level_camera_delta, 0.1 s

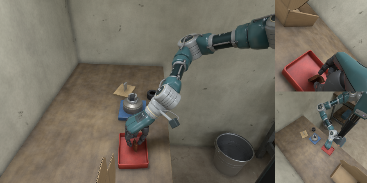R -5 590 474, -10 100 -2, -94 -10 -32, 10, tips 15 29 124, 15 65 126, 6 43 72, -10 41 65, -22 39 58. Base. Camera 1486, 0 59 81, 100 -1 0

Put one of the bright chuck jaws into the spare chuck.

R500482500500500500499t500500500i500500500m500500502r500499501l501500502 B500500500
